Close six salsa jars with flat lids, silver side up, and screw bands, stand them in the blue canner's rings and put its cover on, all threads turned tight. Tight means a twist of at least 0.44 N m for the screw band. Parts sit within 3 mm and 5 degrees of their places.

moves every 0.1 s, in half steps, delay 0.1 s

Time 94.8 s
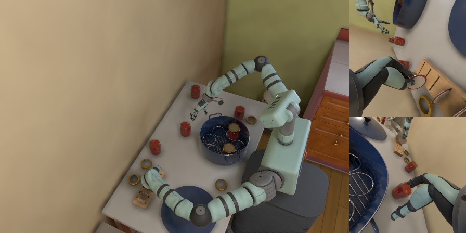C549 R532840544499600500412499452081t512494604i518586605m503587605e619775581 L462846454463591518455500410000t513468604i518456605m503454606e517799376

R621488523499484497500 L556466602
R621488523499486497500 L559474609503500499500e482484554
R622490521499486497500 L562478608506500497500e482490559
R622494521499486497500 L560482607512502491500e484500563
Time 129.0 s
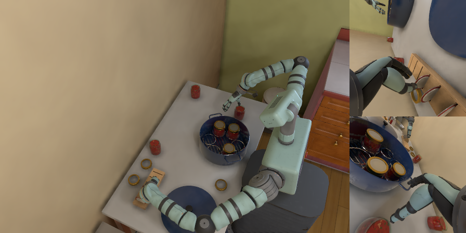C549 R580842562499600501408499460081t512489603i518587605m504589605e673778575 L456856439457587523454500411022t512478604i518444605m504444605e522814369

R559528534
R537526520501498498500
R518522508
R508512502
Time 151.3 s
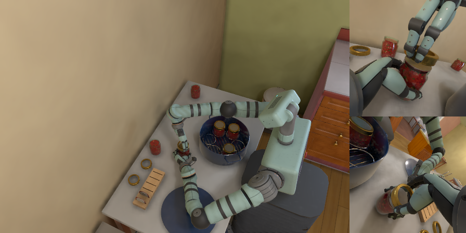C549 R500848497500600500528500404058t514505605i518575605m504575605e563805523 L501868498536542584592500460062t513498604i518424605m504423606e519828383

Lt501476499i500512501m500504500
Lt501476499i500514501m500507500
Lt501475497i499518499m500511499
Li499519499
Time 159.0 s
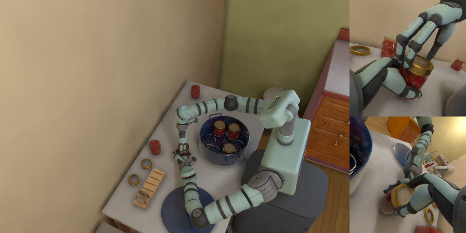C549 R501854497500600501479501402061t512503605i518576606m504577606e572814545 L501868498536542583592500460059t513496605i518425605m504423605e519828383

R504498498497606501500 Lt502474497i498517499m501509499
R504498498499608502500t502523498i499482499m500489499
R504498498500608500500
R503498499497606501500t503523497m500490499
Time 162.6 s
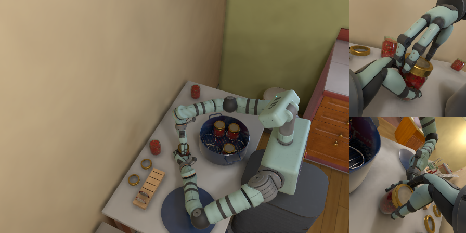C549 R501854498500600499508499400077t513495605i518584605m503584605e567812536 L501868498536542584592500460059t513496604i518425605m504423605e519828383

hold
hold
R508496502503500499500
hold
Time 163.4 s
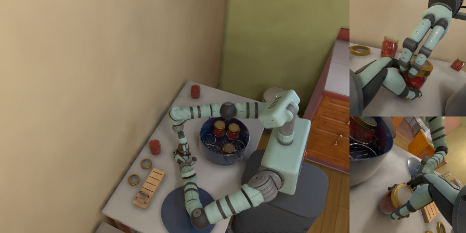C549 R501854497500600500529500404077t513495605i518584605m503584605e564808523 L501868498536541584592500460059t513496604i518425605m504423605e519828383

R507496500499510502500t500508500i499492500m500492500 Lt503459490i499527496m500515498
R508496502500520500500t500511500i500489500m500488500 Lt503457489i499528496m500515498
R507498504500536500500t500510500i500489500m500488500 Lt504455487i500530494m500518497
R505498503500564500500t499503500i500501500m501500500e534520587 Li500530495
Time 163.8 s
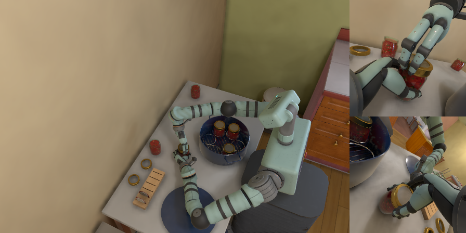C549 R501854497500600500517500402061t513503605i518576605m503576605e567811534 L501868498536541584592500460058t513495604i517425605m504423605e519828383

R505498503500588500500t501513500i499492500m500496499 Lt503458489i500528496m500517498
R506498501500598500500t502530497i499480499m500490499 Lt502463492i499525497m500515498
R504498500497600501500t504541491i499471496m500484497 Lt502468494i499522498m500513499
R503498499497602501500 Lt502472496i499519499m500511499
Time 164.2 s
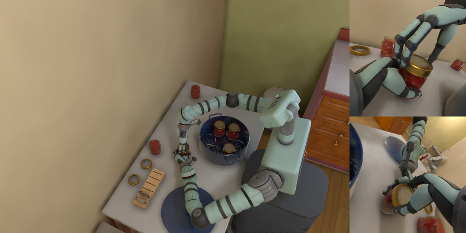C549 R501854497500600501454501411058t512505605i518576605m503576605e576812553 L501868498536542583592500460058t513495604i518425605m503423605e519828383

R503498499499602502500t504540490i499470495m501482497 Lt502474497i500517499
R503498499499602502500 Lt501475497m500510499
R503498499500602500500 Lt501473497m500511499
R502498501500602500500 Lt502465493i499522497m500513498
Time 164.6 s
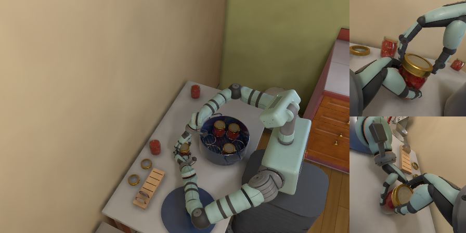C549 R502854497500600500405500468057t513506605i519575605m503576605e576802555 L501868498536541583592500460059t513496604i518426605m504423605e519828383

R500498500499598502500 Lt503456488i499528495m500516497
R500496500501584503500 Lt504454487i499529495m500516497
R502496501502570501500e472474449 Li499528495
R502496504500564500500 Lt504456489m500516498
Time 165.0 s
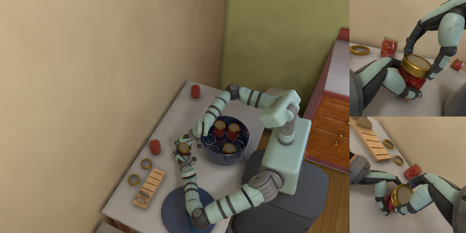C549 R501854496500600499406500533057t511506605i519575605m504576605e570797545 L501868498536541583592500460058t513496604i518426605m504424605e519828383

R502496504500562500500t509540489 Lt504458490i499526496m500515498
R502498504503562499500t513541489i496472495m499482497 Lt503463492i499523497m500513498
R502498504503560499500 Lt503467494i499519498m500511498
R502496504500548500500t519537493i495476497m497483498 Lt503470496i498517499m500510499
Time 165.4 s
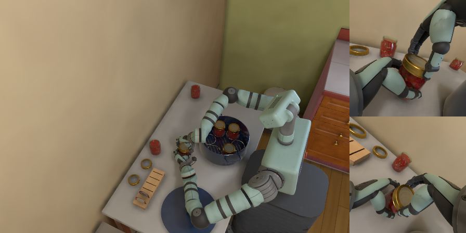C549 R501854497499600499428500570056t502506604i522573605m506576605e566793535 L502868498538541583591500458059t512496604i519426605m504424605e519828383

R502496504500534500500t523530496i494481498m497487499 Lt504472497i498516499
R503498502500498500500t524521499i493486499m497490499 L503496502500500500500
Rt522518499i493488499m497491499 Lt506472497m499510499
Rm498491499
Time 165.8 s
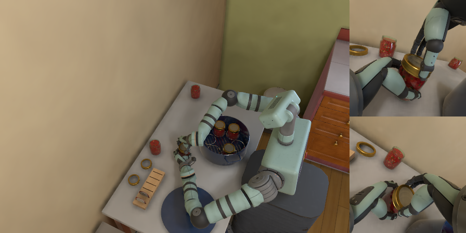C549 R501854496499600500436499577057t506505604i521574606m504576605e566793533 L502868498540541582590499456059t511496604i518426606m504424605e518827384

hold
hold
Rt517524498i496485499 L501496498t506476498i499514499m500508499
Rt518531495i496481498m500489499 L500496496t502490500i499506500m500504500
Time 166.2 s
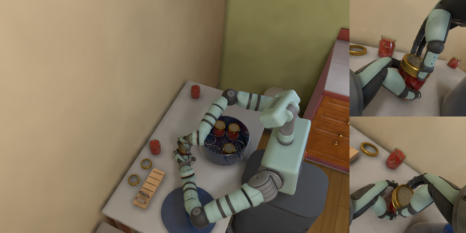C549 R501854496499600499434500575058t508504604i519574605m502575605e566793534 L502868498541541581590499456059t511496604i518426606m504424605e518827384

Rt519530496 L492494479t500501500i500499500m500499500
R503492502t518529496i496482498m500490499 L480492458498494503500i500499500m500499500
R503474502t508528496i497483498m500494499 L469488435494486510500t501502500i500499500m500498500e518494450
R503446502t497527497i499483499 L462482427490480522500t500502500i499500500m500498500e520482442
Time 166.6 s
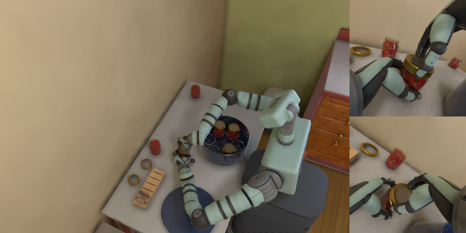C549 R501854496499600499435500576055t528504604i515574605m501571605e566792534 L498867492538543582591500458064t511498604i518422605m504422606e521825376

R513412501500500500500t492525498m502496499 L461472444480474534500t500505500i500497500m500496500e506468466
R526384504500496500500t490525498 L459464476470468540500t501509500i500491500m500491500e489460498
R546378504500490500500t491524497i501482499 L457460510462466540500t502511499m500491500e471458541
R567386505500488500500t492525497 L452454534456468539500i500493499e460454576
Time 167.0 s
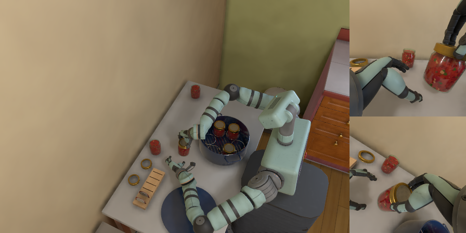C549 R504835496499600499434500575057t521505605i515575605m501573605e570778538 L488862482508563577595518476078t511506604i518416606m504415606e519817375

R589408503500486500500 L447452555454476531500e457450600
R607430500501484498500 L445452570454482524500t500501500i500498499e463448615
R617452499502484497500 L445452574454490515500
R617470499501484498500t499524497m502491499 L448456574453496505500t500499500
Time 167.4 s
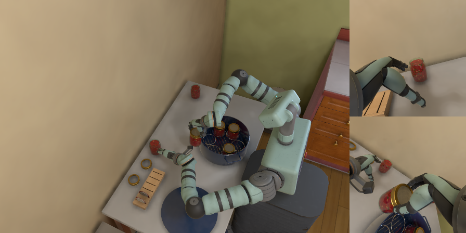C549 R524818497499600499426499567058t515505605i517575605m501574605e581763547 L474853493482584551593531483081t513512603i518413605m504411606e511805397

R598496499501482498500 L449462567451500497500i500497499
R573518501501484498500 L452470562451504489500
R541526501499490497500e503522523 L459482550455508483500
R519524499499494497500 L469492537461512479500
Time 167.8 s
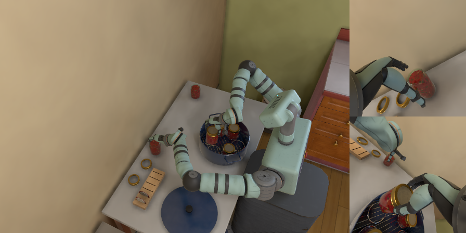C549 R543819497499600500418499558058t514504605i517575605m502574605e587761553 L463848505487598518594517472081t513511603i518412605m504411606e512796422

R505512499t499525497i499483499m502491499 L482502522473510482500
L495504509484506488500
L502500501
hold
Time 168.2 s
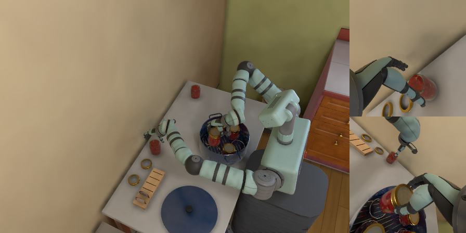C549 R543822498500600500417500556058t513504605i517575605m502574605e586763553 L459849509501600500593499464081t513511603i518412605m504411606e515797433

hold
L503496499500500500500
hold
hold
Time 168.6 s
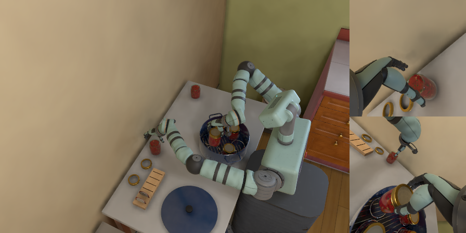C549 R544822497500600500417500556058t513504605i517575605m502575605e586763554 L460849509501600500593499464081t513511603i518412605m504411606e515797434

hold
Rt499524497m502491499 L504496498
L503496495
hold
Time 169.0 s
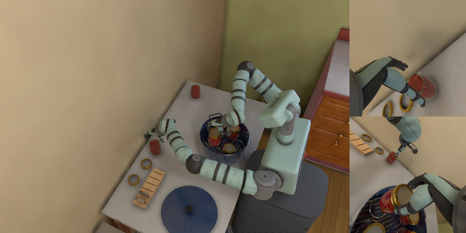C549 R544822497500600500417500556058t513504605i517575605m502575605e586763553 L459849509501600500593499464081t513511603i518412605m504411606e515797434

hold
L504496498
hold
hold
R503516499
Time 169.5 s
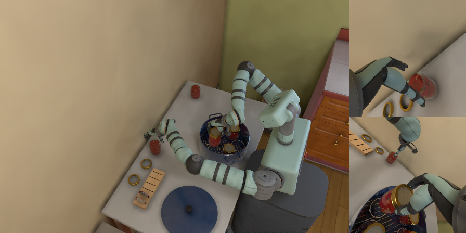C549 R544822497500600500417500556058t511504604i517575605m502575605e586763554 L459849508500600500593500464081t513511603i518412605m504411606e515797433

R503542499
R502560501503498499500t502525498
R502570501
R502570501e473558503 Le503504506
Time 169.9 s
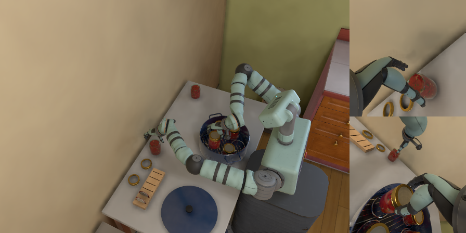C549 R543833498500600501417500556058t511504605i517575605m502575605e582770553 L459849508500600500593499464081t513511603i518412605m504411606e515797433

R504564500
R504552500502500501500
R504540500
R503528499
